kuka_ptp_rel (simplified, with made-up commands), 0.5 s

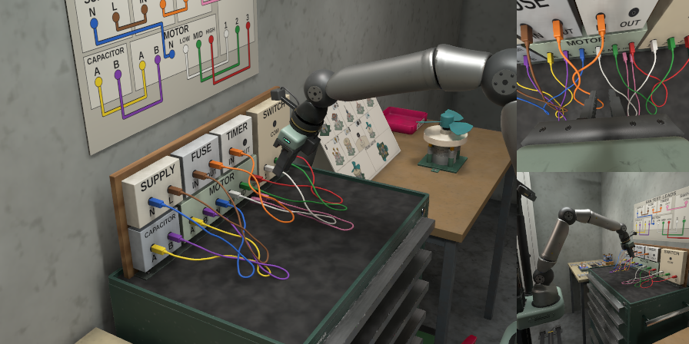R joints 20 20 21 89 -9 47 4, 651 -40 1125, 45 -1 -90, -3 -100 -1, 22. Torso joints 498. Camera -6 1069 1732, 49 -76 -43, -85 -53 -3

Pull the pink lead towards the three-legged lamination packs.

PTP_REL {A1 7.89, A2 -5.36, A3 -1.07, A4 14.59, A5 5.30, A6 -2.84, A7 -8.65}
